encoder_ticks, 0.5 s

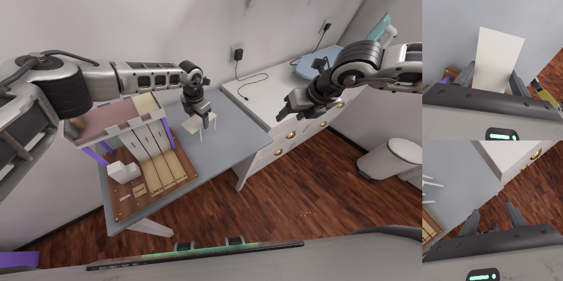R joints 118 70 -124 124 -103 66 55, 426 -290 220, 34 0 -94, 1 -100 0, 60. L joints 86 6 -106 61 -86 68 7, 537 7 117, 7 -6 -100, -75 -67 -1, 71. Torso joints 455. Base. Head -5 53. Camera 114 -6 539, 60 -5 -80, -9 -100 0
3387,2845,636,3454,872,2800,2675,60,3032,2117,837,2743,1070,2826,2125,71,455,0,0,2048,1991,2652

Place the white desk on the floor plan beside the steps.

3386,2844,635,3454,871,2800,2676,60,3089,2256,819,3108,1030,2816,2059,61,455,0,0,2048,1992,2651
